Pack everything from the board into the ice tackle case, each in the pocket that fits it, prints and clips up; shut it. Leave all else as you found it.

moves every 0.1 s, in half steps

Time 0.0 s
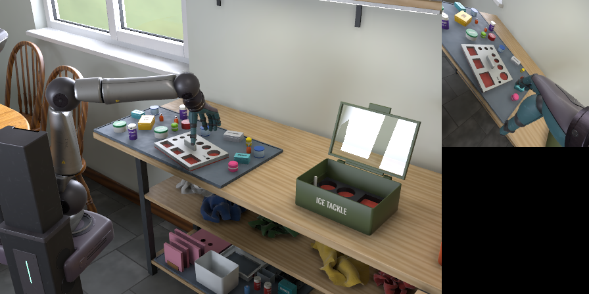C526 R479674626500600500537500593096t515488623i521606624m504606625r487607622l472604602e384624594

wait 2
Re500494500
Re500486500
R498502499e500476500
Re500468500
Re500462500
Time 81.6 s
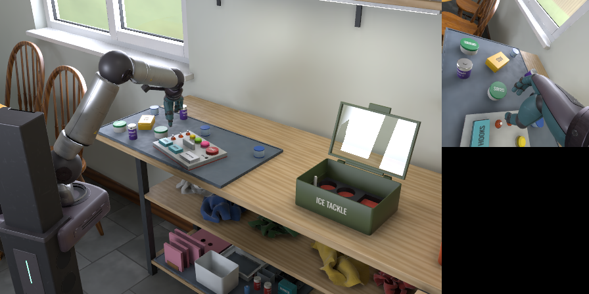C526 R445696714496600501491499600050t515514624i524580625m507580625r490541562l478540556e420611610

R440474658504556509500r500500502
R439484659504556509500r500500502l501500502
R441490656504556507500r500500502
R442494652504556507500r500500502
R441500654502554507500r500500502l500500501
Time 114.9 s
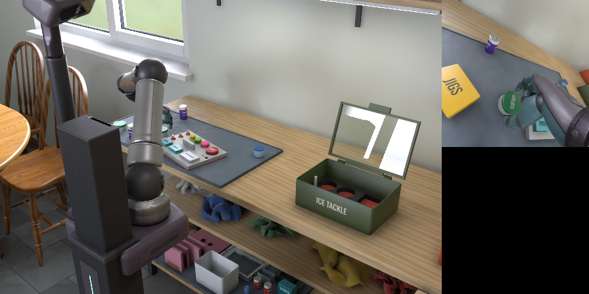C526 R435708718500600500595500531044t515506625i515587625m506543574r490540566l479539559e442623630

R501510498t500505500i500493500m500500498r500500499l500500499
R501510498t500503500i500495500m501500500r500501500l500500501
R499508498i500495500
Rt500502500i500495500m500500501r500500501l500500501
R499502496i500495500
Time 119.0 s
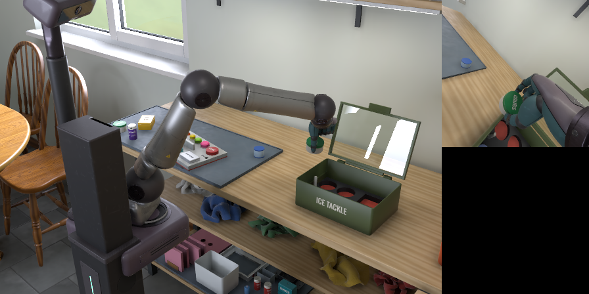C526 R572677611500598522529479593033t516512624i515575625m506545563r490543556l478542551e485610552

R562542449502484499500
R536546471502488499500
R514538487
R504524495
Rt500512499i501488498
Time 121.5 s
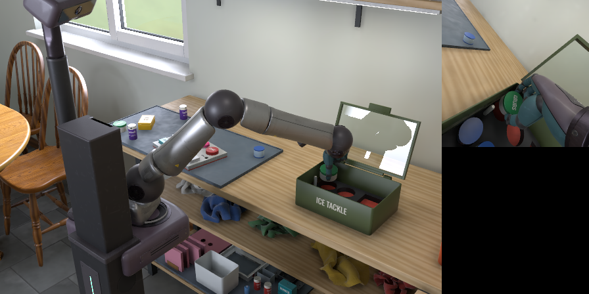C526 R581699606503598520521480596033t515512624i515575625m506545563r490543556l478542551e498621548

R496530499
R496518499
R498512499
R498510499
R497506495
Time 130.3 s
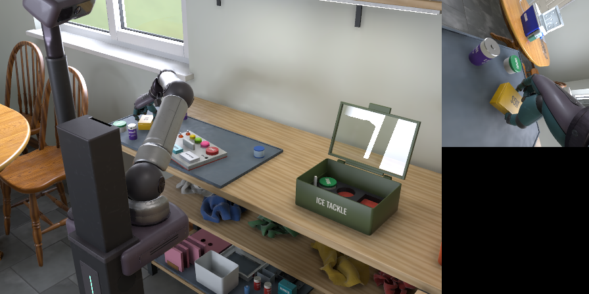C526 R417709744503594534400500508032t515514624i515579625m506544570r490540562l479539556e462646642

R510450486502510501500m500500497r500500497l500500498
R537434465502518501500t500515498m500500497r500501497l500500498
R568428438503524503500
R600436412503528503500m500500497r500501498l500501498
R618450395503530503500e566396380
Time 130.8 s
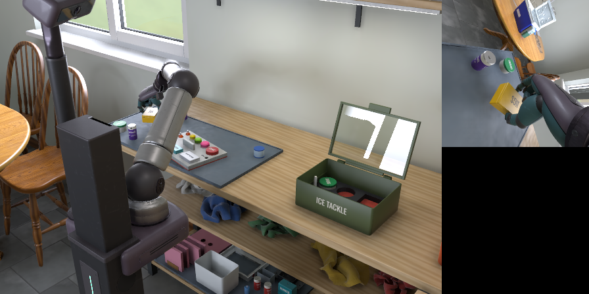C526 R426698736506593535402498520032t515514624i515579625m506544566r490541558l479540553e469632631

R626466388501530502500m500501498r500501498l500501498
R629476385503532503500
R629482385503534503500
R631482384503538503500m500501499r499501499l500501499
R629482385503540503500
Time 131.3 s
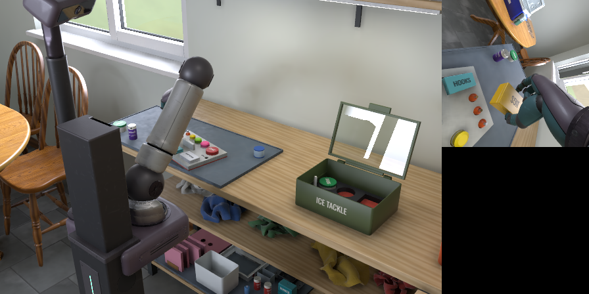C526 R450693716511593536408496540032t515514624i515579625m506545564r490542556l478541551e479614603

R629482385503542503500
R631484386503544503500
R631484386503546503500
R631484386503546505500e463464396
R629484385503546505500
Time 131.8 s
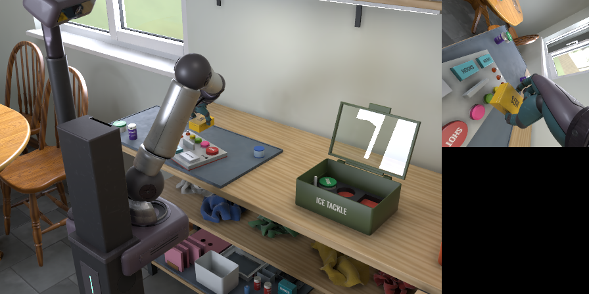C526 R477689692520592534425492566033t515514624i515579625m506545563r490543556l478542551e477605578

R629484385505548506500t502515499
R631484386505550504500
R631482386505550504500
R630482388503550503500
R630482388503550503500
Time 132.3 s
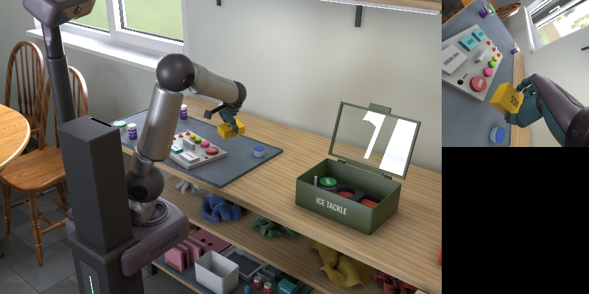C526 R505686669528592529453487587033t516514625i515579625m506545563r490543556l478542551e467600562

R628484387503550503500
R630484388505550504500
R630482388505550504500
R630482388505550504500
R630482388503550503500
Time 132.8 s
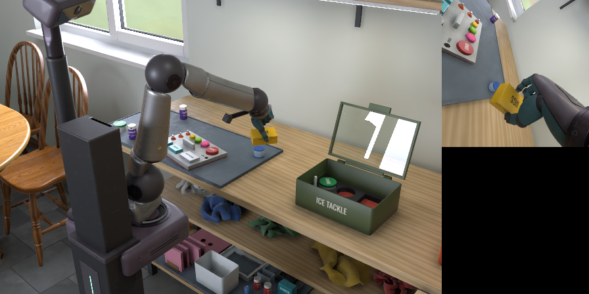C526 R532683645534592521487483598033t516514625i515579625m506545563r490543556l478542551e461599557

R630482388503548503500
R630482388503548503500
R631482386505546504500
R630484388505546504500
R630482388503544503500
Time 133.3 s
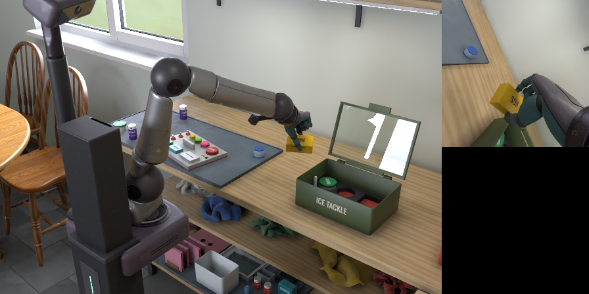C526 R559679622536592512521480596033t516514625i515579625m506545563r490543556l478542551e466601554

R630482390503542503500
R630482388504538501500t500515498
R630484388504536501500
R628488389502532501500
R625492392502530501500
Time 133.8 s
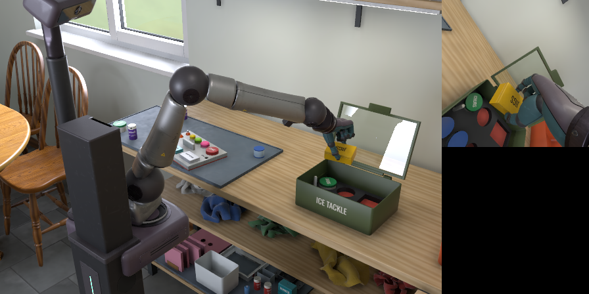C526 R587676598536593504547478585033t515514625i515579625m506545563r490543556l478542551e478606551

R613504404502528501500
R597518416502526501500
R570534439502524501500
R545544461502520501500
R522542481502514501500
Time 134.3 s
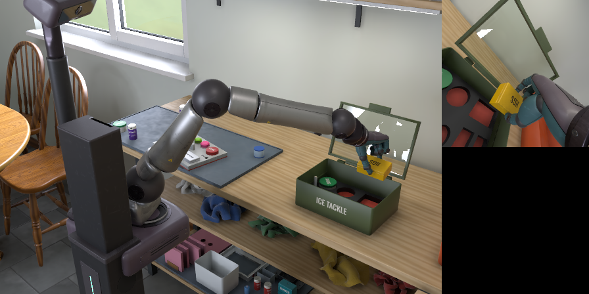C526 R609681579535594498564478574033t515514625i515579625m506545563r490543556l478542551e491614550

R506532493
R499518498
R496508499499502498500
hold
hold
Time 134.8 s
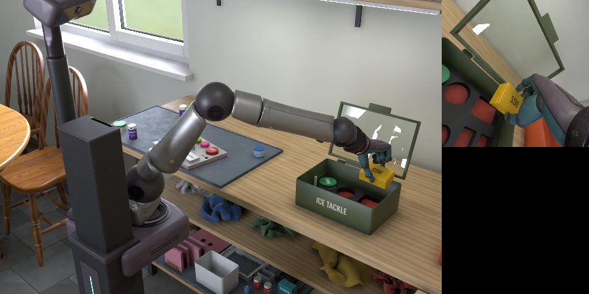C526 R610686578535594497567477571033t515514625i515579625m506545563r490543556l478542551e492616549

hold
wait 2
R496496501
R493496502
hold
hold
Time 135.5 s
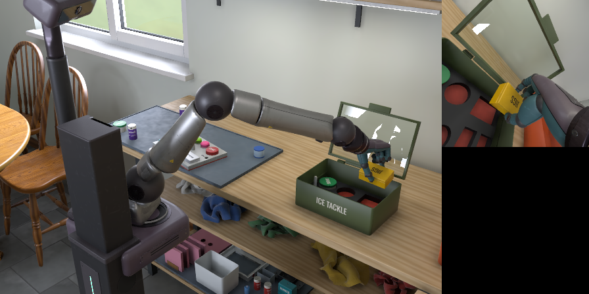C526 R610685579535594497567477571033t515514625i515579625m506545563r490543556l478542551e492615550

hold
hold
R499506496503496503500
R500516494505494504500
R500536492
R499552496
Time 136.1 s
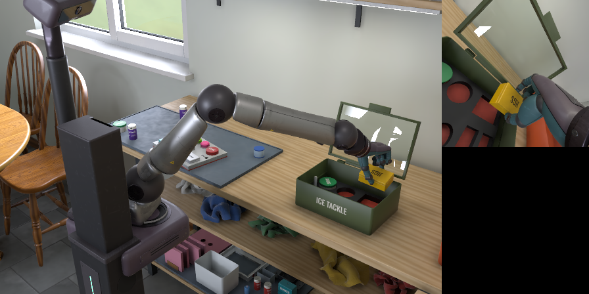C526 R610687578534594499565477572033t515514625i515579625m506545563r490543556l478542551e493617548

R497568497
R496570501
R496560501
R498544499500500500500
R498528499
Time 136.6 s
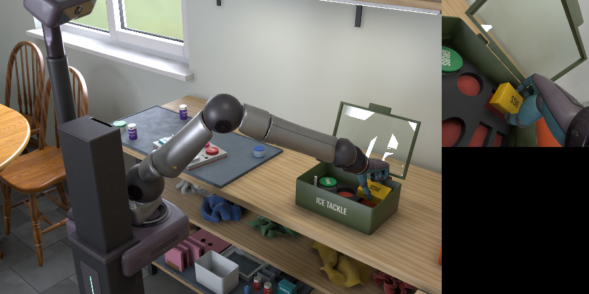C526 R610700578533594500565477572033t515514625i515579625m506545563r490543556l478542551e497622543

R498518499
R496512501
R496508499
R498506493
R499504487
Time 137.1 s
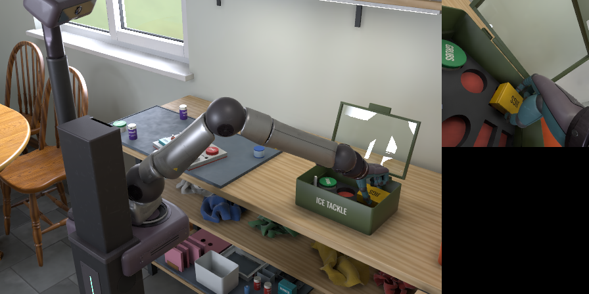C526 R610705578533594500565477572033t515514625i515579625m506545563r490543556l478542551e498623542

R499506489497500497500
R497510497495500494500
R494514505492502491500
R494516507492502491500
R494512507
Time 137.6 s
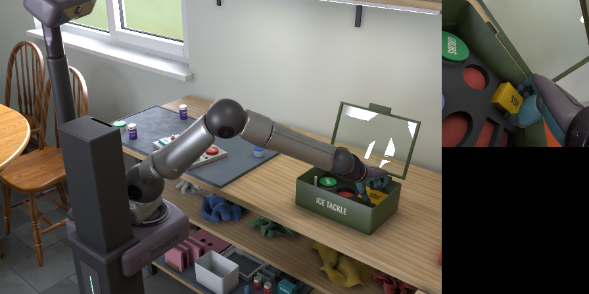C526 R610707577537593497565477573032t516515625i515579625m506545563r490543556l478542551e498624541

R495504503497500497500
hold
R496504501
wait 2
R498490501
R498474501
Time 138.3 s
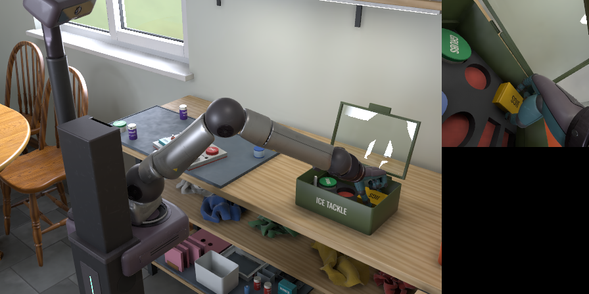C526 R610707577538593495565478573032t515515625i515579626m506545563r490543556l478542551e498623542

R498450501502500501500
R498430501
R496422505504502501500
R496418505503502503500
R497422503503502503500
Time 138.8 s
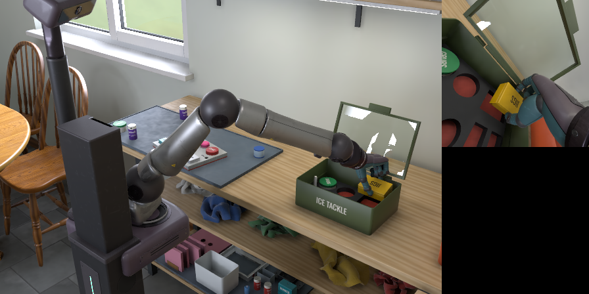C526 R610695578537593496565477572032t515515625i515579626m506545563r490543556l478542551e494618546

R497428503503502503500
R497444503
R496462501501500502500
R496478501
hold
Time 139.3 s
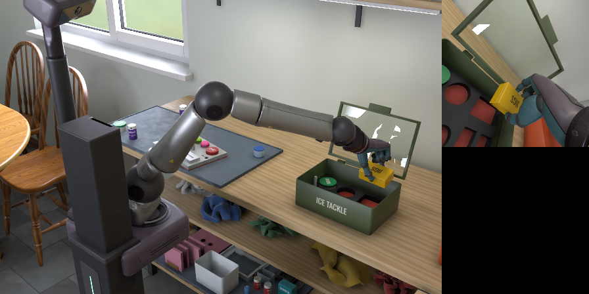C526 R609685579535594497566477571032t515515625i515579626m506545563r490543556l478542551e492615549

hold
hold
R499508496502498501500
R500520492503498503500
R500542492
R499558496501498502500
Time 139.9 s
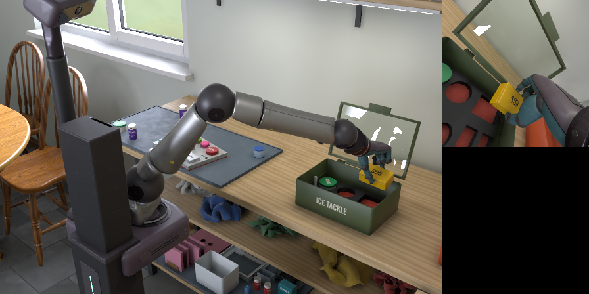C526 R610687578534594499566478572032t515515625i515579626m506545563r490543556l478542551e493617548

R498572499e525524486
R498572499
R498560499
R496544499
R496528499
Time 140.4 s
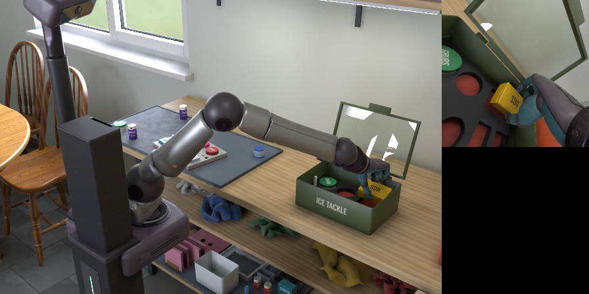C526 R610701578533594499566478572032t515515625i515579626m506545563r490543556l478542551e497621545

R496518501
R496512501
R498508499
R498506493
R499504487
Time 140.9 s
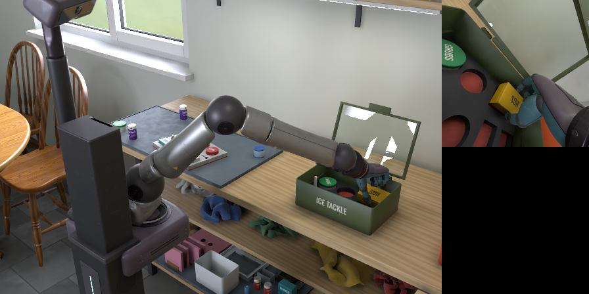C526 R610705578533594499566478572032t515515625i515579626m506545563r490543556l478542551e498623544

R497508489499500498500
R497510495495502494500
R494514505494502492500
R496516507492502491500
hold
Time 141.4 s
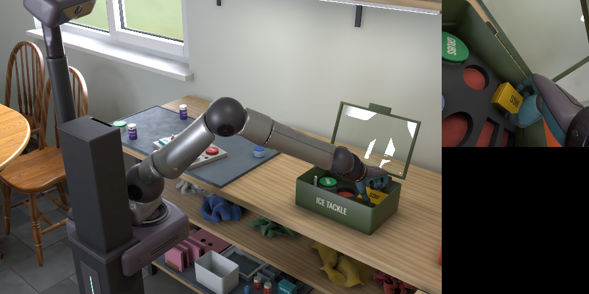C526 R610707577536593497565478572032t516515625i516579626m506545563r490543556l478542551e498623542

R495506503495500496500
hold
hold
hold
R498488501
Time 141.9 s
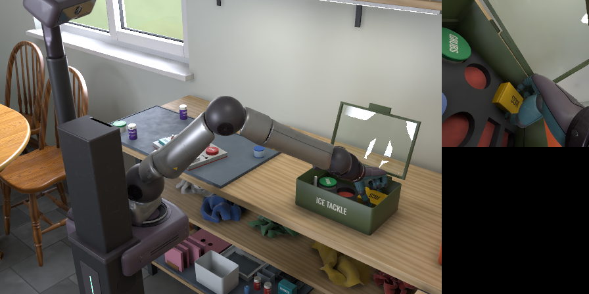C526 R610707577538592494565478573032t515515624i515580626m506545563r490543556l478542551e498623543

R498472501502500499500
R498448501
R498428501504500501500
R495418503503500503500
R496416505505500504500
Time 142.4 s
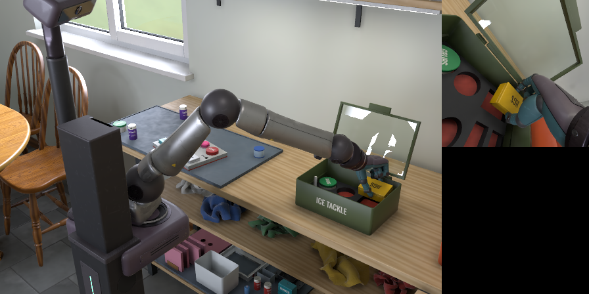C526 R610696578537593495565478572032t515515625i515579626m506545563r490543556l478542551e495619546

R494420505505502504500
R497426503
R496442501
R497460503501500502500
R496478501
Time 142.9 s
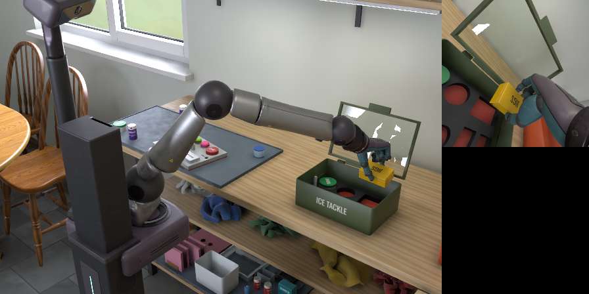C526 R609684579535594497566477571032t515515625i515579626m506545563r490543556l478542551e491615550

hold
R498494499
hold
hold
hold
R499510496502498501500
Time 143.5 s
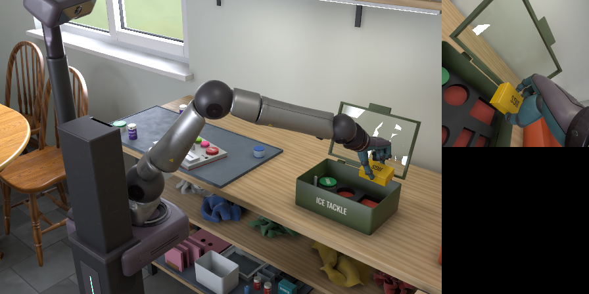C526 R610683579534594497566478571032t515515625i515579626m506545563r490543556l478542551e491615550

R502524492501496502500
R502546492
R501562496
R498572499
R496574501
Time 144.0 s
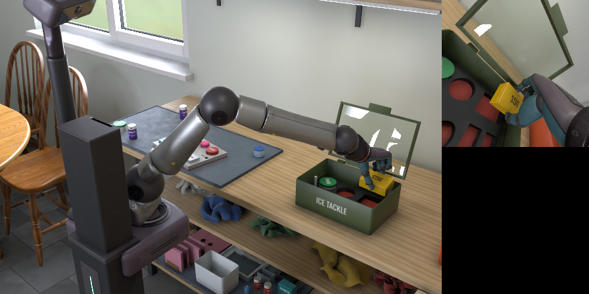C526 R610693578533594499566478572032t515515625i515579626m506545563r490543556l478542551e495619547

R496562499
R496548499
R496530499
R498518499
R496512499
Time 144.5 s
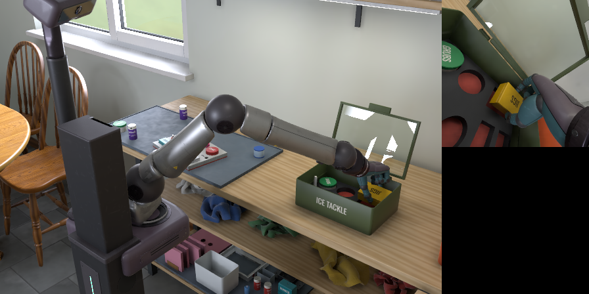C526 R610703578533594499565478572032t515515625i515579626m506545563r490543556l478542551e498622544

R498508499
R498506493
R497504489
R497506489499500498500
R497510497495502494500
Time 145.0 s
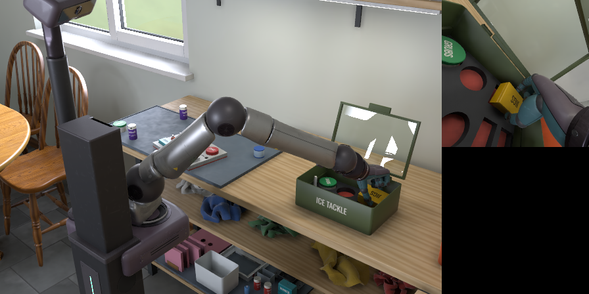C526 R610705576533594499565478572032t516515625i515579626m506545563r490543556l478542551e499623543

R496514505494502492500
R496516507492502491500
hold
R497504503
R498504501
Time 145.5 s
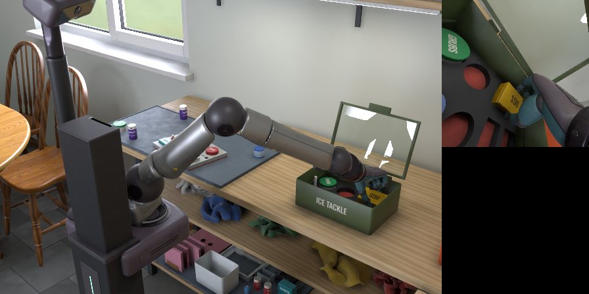C526 R610707577537593494565478572032t515515625i515579626m506545563r490543556l478542551e498623543

hold
hold
R498488501
R498470501
R498446501
R497426503502500501500
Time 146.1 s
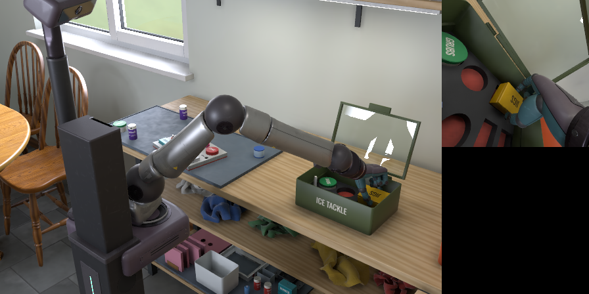C526 R610704577537593494565478573032t515515625i515579626m506545563r490543556l478542551e497622544

R495418503504500501500e475466535
R494414505505502504500e475468535
R494416505
R495422503503502503500
R495440503
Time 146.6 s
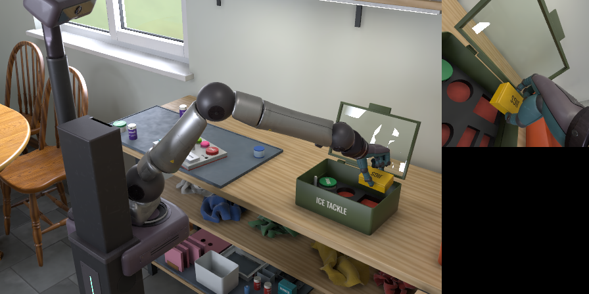C526 R610689578536593496566477572032t515515625i515579626m506545563r490543556l478542551e492615550

R496458501
R496478501
R498488501
hold
hold
